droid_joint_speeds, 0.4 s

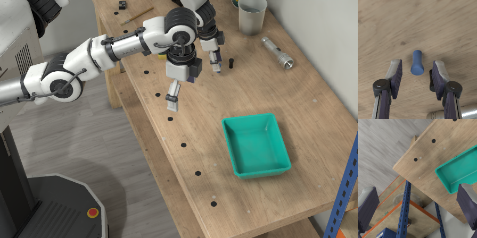R joints 118 -22 3 11 -112 24, 649 15 1290, 0 0 -100, 0 100 0, 96. L joints 129 44 95 -63 -22 34, 557 526 924, 25 7 -97, -26 97 0, 40. Torso joints 722. Camera 1069 -918 2363, -28 60 -75, 92 40 -2

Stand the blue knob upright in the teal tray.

[0.00, 0.00, 0.00, 0.00, 0.00, 0.00, 0.00, -0.12, -0.05, -0.07, 0.10, 0.09, -0.06, 0.58, 0.000]
